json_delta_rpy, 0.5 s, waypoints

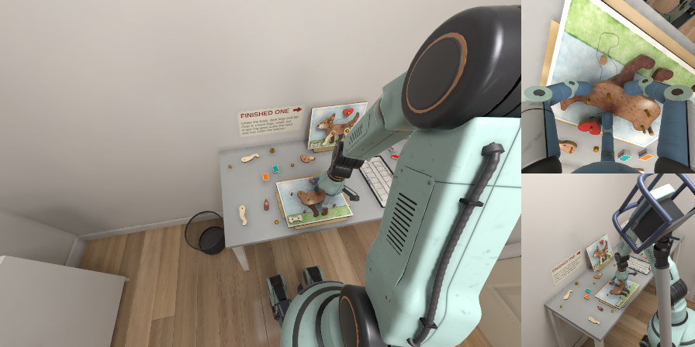R 329 -123 27, 0 0 -100, 4 100 0, 52, tips 0 -34 138, 30 15 135, -30 16 135. Base. Camera 46 195 665, 57 -12 -81, -21 -98 0

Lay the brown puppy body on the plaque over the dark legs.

{"arm": {"position": {"x": 0.0, "y": 0.1, "z": 4.8}, "grip": 0.43, "thumb": {"thumb_x": 0.0, "thumb_y": -3.4, "thumb_z": 3.1}, "index": {"index_x": 4.0, "index_y": 4.5, "index_z": 6.0}, "middle": {"middle_x": -4.0, "middle_y": 3.3, "middle_z": 6.0}}, "base": {"forward": -0.1, "left": -0.1, "turn_left": 0.0}}
